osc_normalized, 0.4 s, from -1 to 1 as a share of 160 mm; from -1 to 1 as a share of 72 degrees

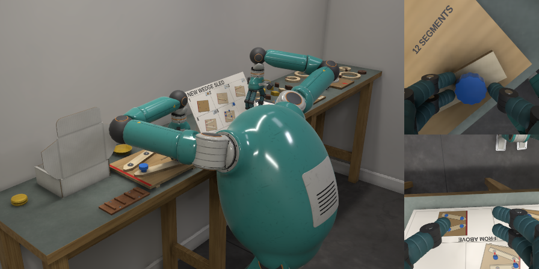R 318 -398 168, 0 0 -100, 0 100 0, 49, tips 0 -34 146, 12 32 147, -12 32 147. L 404 9 62, 0 0 -100, -77 -64 0, 38, tips 0 28 146, 12 -27 147, -12 -27 147. Base. Camera -727 1209 865, 59 -70 -40, -76 -64 0

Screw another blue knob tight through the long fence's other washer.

[0.000, 0.000, 0.000, 0.000, 0.000, 0.000, 0.22, 0.000, 0.000, 0.000, 0.000, 0.000, 0.000, 0.000, 0.000, 0.000, 0.004, -0.003, 0.000, 0.004, -0.004, 0.707, 0.40, 0.000, 0.000, 0.000, 0.000, 0.000, 0.000, 0.000, 0.000, 0.000, 0.000, 0.000, 0.000]
